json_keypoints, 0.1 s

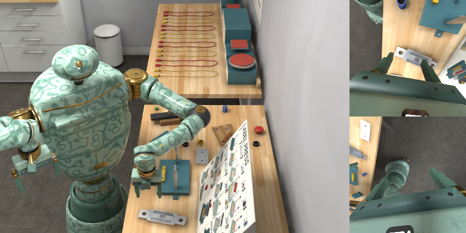R 360 -278 1143, 0 0 -100, 0 -100 0, 110. L 418 86 907, -2 2 -100, 58 81 0, 74. Base. Camera 1437 -407 2147, -68 41 -61, 54 84 -3
{"right": {"points": [359.7, -277.5, 1263.0, 359.6, -212.6, 1142.9, 359.6, -342.6, 1143.0]}, "left": {"points": [420.2, 84.3, 1026.6, 445.0, 124.0, 906.7, 390.3, 48.1, 906.7]}, "base": [0.0, 0.0, 0.000]}

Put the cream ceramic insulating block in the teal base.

{"right": {"points": [359.5, -277.5, 1262.9, 359.4, -212.5, 1142.9, 359.4, -342.5, 1142.9]}, "left": {"points": [466.0, 49.1, 1016.2, 493.7, 87.4, 896.4, 439.0, 11.5, 896.0]}, "base": [-0.1, 0.1, -0.001]}
